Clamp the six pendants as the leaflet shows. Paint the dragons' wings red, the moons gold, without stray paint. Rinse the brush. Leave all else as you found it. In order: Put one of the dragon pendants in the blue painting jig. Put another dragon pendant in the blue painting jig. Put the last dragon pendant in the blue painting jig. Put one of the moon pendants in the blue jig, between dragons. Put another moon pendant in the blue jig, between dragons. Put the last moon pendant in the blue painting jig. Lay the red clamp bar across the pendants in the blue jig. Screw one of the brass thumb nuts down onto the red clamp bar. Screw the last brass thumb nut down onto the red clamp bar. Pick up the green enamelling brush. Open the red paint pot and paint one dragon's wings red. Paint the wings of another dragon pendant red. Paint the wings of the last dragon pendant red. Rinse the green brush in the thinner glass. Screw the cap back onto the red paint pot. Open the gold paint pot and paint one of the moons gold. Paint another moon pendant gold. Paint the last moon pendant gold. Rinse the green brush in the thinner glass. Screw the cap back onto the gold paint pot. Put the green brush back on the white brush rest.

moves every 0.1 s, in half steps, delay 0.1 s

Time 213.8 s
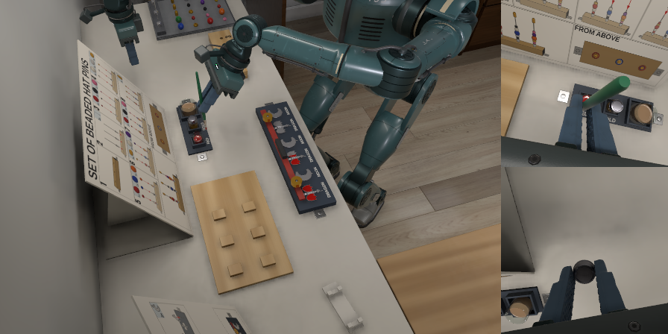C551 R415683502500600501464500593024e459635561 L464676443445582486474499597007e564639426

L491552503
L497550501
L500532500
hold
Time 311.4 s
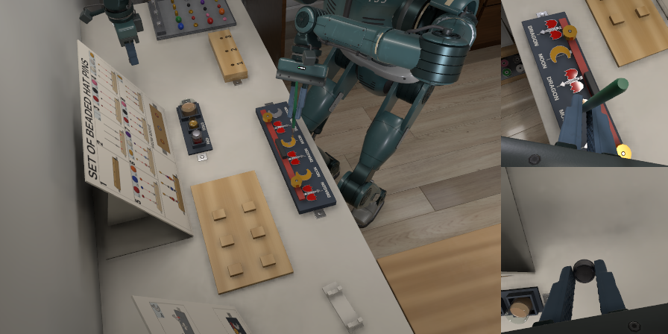C551 R415683502500600500464500593024e458637561 L521683440482581444405500530007e582625419

L492508487498500499500
L484516476
L487518481
L494512492
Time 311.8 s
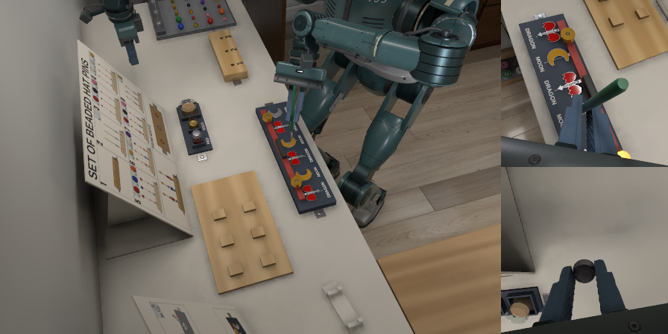C551 R415683502500600500464500593024e458637561 L519685438483580443405500530007e582626419

L500506500
hold
hold
hold
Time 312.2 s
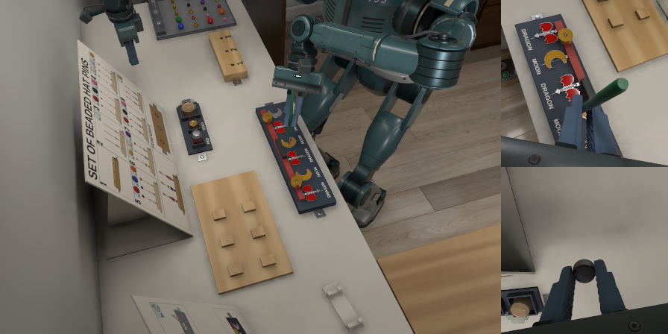C551 R415683502500600500464500593024e458637561 L518686437482580443405500530007e582627418

L498502506
L497502510
L501502509
L507502504
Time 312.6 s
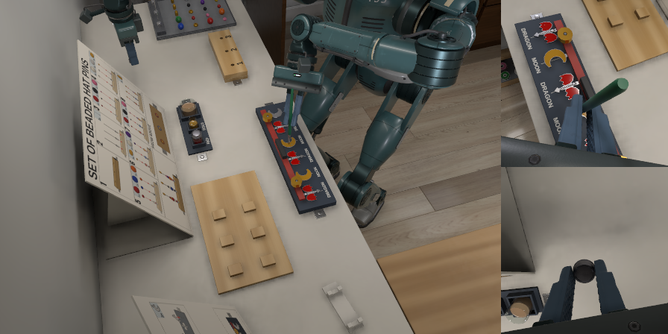C551 R415683502500600500464500593024e458637561 L518686438482580443405500530007e581627419

L504502501
L496502499
L498502499500498500500
L506502500
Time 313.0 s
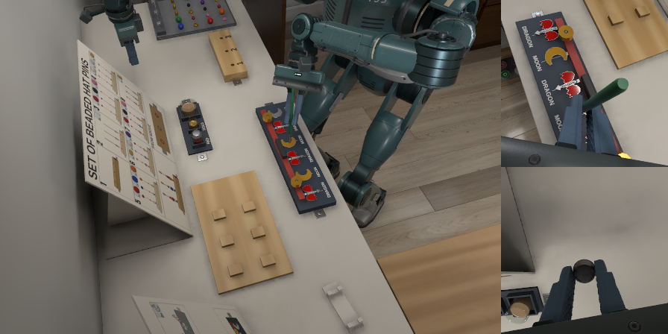C551 R415683502500600500464500593024e458637561 L518686438483580443405500530007e581627419

hold
L504500499
L500490500
L500480500
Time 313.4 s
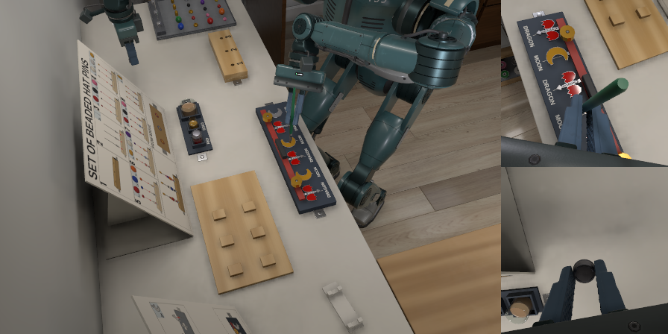C551 R415683502500600500464500593024e458637561 L519686438482580443404500529007e581627419

L500482500
L501492498
hold
hold
